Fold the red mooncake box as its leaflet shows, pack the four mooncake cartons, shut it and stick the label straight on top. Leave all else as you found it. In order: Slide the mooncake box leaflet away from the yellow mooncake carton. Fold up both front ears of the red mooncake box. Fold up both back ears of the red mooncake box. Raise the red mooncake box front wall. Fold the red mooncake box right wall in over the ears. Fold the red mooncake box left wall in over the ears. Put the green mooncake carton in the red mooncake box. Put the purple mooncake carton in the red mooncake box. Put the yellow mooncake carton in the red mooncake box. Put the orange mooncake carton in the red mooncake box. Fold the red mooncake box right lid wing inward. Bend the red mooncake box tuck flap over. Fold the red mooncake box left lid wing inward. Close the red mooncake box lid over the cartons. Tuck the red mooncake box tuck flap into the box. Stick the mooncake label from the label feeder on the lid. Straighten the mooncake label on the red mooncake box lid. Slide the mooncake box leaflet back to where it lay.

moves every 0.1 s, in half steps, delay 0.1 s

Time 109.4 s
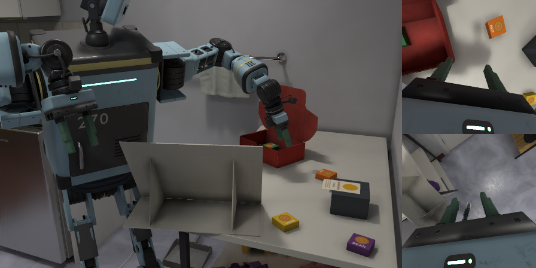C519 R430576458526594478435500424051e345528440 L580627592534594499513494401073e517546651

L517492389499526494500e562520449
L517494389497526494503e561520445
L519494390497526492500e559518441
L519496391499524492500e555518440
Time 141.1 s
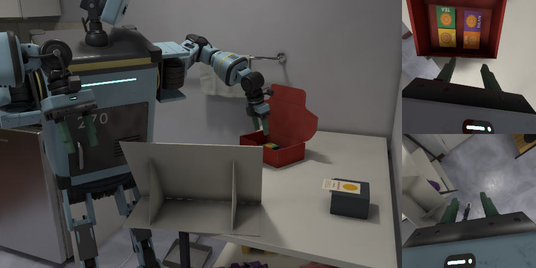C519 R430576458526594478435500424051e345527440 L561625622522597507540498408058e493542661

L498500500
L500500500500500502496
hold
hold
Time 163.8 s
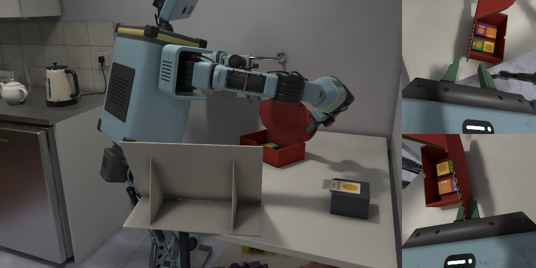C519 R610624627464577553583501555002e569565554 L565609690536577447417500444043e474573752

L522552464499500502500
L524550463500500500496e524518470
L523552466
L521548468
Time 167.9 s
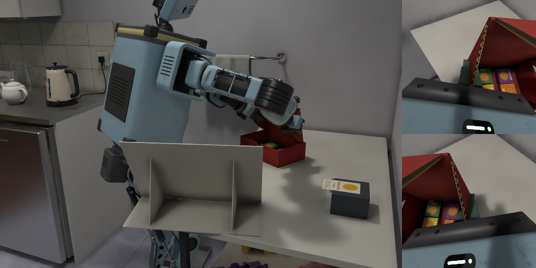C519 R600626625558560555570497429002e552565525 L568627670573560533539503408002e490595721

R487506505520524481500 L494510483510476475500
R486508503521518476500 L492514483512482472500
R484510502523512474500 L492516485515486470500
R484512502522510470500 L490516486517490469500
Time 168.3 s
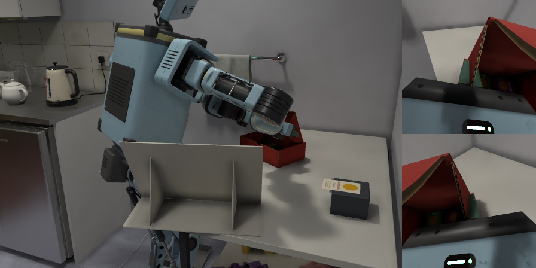C519 R597629624575543551556501417002e552572526 L566629668576543550555499417002e491600711

R486514501521506468500 L490518486521496468500e500514465
R488514501521502466500 L490518486524500470520e500512467
R490510502514498474500 L495514489519502477500e500510473
R494504501 L497508495
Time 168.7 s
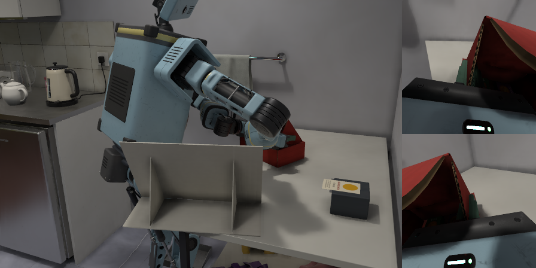C519 R595632624583518553553504415002e551582529 L564633665581517557558497419017e490604704

hold
R500500502
L475498483e488518491
L440492457e466546479
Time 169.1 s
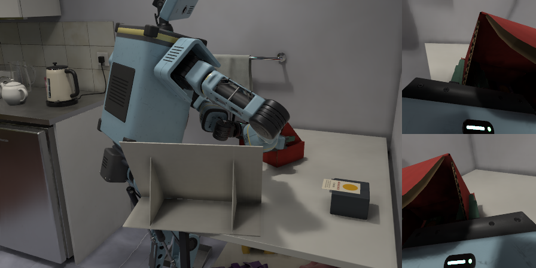C519 R594632624583515554554503416002e551584529 L564633665581514557558498418022e490605702

L414486440500500502503e451562468
L405482436500500502505e444564464
L420478457504506509500e447552484
L445476493511514520500e453536517
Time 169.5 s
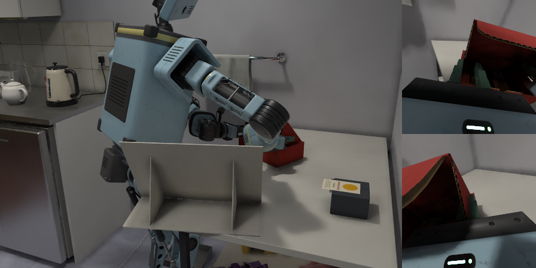C519 R594632624583515554554503416002e551584529 L546630653581516556557499418027e481616697

L464474521513518528500e458524541
L472474527513520530505e459522543
L473474527513520530500e457522537
L473474527513520528504e457520529
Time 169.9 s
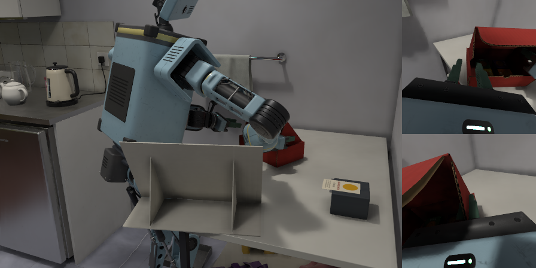C519 R594632624583515554554503416002e551584529 L539625657584528546543517411032e472622703

L475476524511520528500e459520520
L480476521509520531503e463520509
L493476514505522532500e470518493
L505478505501522531504e486512483
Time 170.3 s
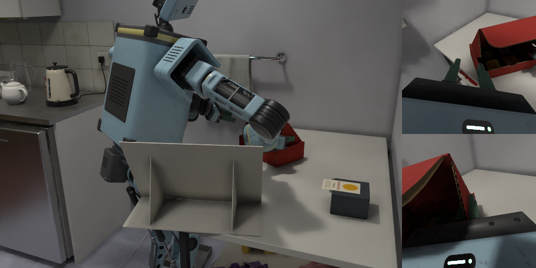C519 R594632624583515554554503416002e551584529 L534619662583544535523531408039e463627708

L510480500497522530500
L510478500497520530504
L511476502497520531500
L510478500497522531503
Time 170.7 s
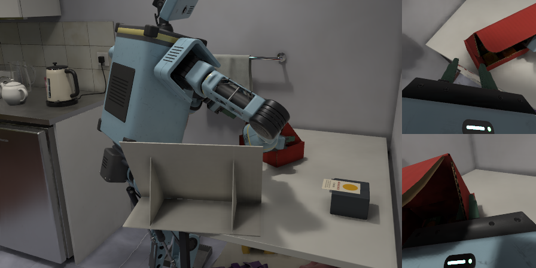C519 R594632624583515554554503416002e551584529 L536614662575562521501532405047e464627705

L508480500496520528500
L506484499497516521500e541468515
L506486501498512517500e563434565
L505488505500510516504e564418579
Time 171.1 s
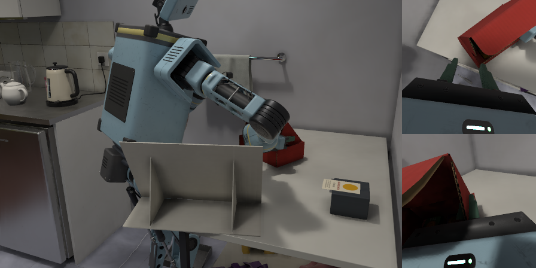C519 R594632624583515553554503416002e551584529 L537610661565576510481528406050e472622704

L505486505497512523500e553426557
L507480503496518528504e543436535
L508476500495520532500e538444522
L510476498495522532504e534448514
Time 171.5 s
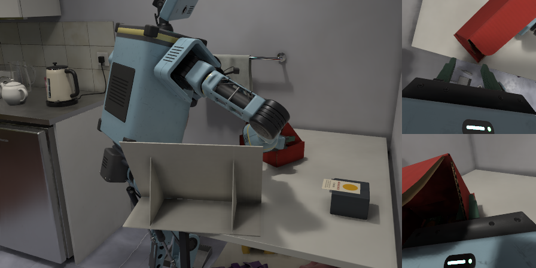C519 R594632624583515553554502416002e551584529 L539607662551586502466522409058e483606717

L520484487490524527500e530450513
L534494471483526523504e526450514
L544500461480526519500e525450510
L549500454477526516504e524460496
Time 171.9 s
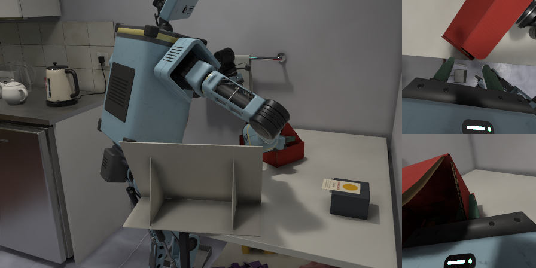C519 R594632624583515553553502416002e551584529 L544604658533594486447506415066e490595720

L550502451477526514500
L550502451477526514503
L550504451475526514500
L550502451475526514504
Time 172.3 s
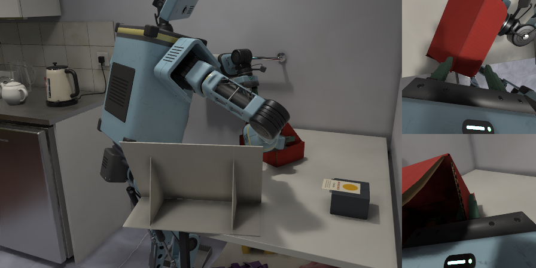C519 R594632624583515553553502416002e551584529 L555604648517592466432486428073e496589716

L547502456478526513500
L544500459480524513500
L530500470486516510500
L515500486493508504500e509480486
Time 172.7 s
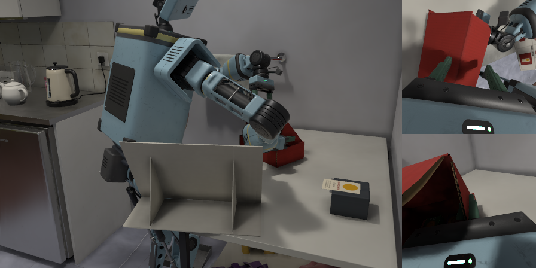C519 R594632624583515553554502416002e551584529 L565604639499586449423467445077e501584704

L505502497
hold
hold
L500514500498500500500
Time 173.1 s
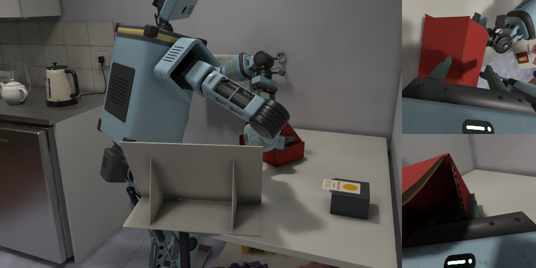C519 R594632624583515553553502416002e551584529 L566604638498585448422466448077e503581702

L500528502497500503497
L501534504
L501532504499500504497
L501532504499500504500
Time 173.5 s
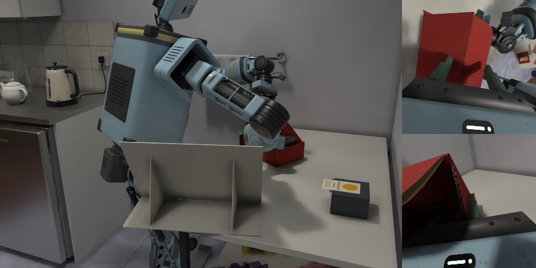C519 R594632624583515553554502416002e551584529 L566610638496584447423464448073e502584702

R500498500501500498520 L500530502499502502500
L500522502499502502500
L500514500
hold
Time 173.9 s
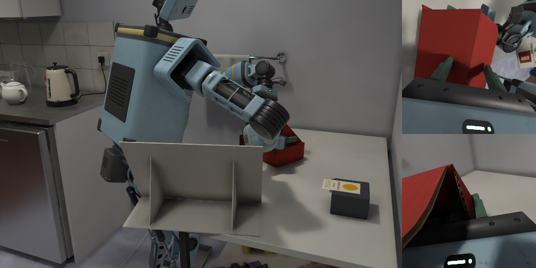C519 R594632624583514553554502416022e551584529 L566614639494584446423462449073e501585701

R495500495
R461494474
R425486452e477478464
R408482440498500500503e471470457
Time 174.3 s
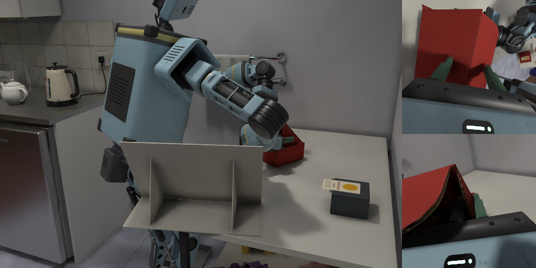C519 R589631621583514553554502416022e549583527 L567615639494584446423462449073e501585701

R416480440496498499505e469466456
R455482449485492495500
R492482457471486492500
R514482464465484490500
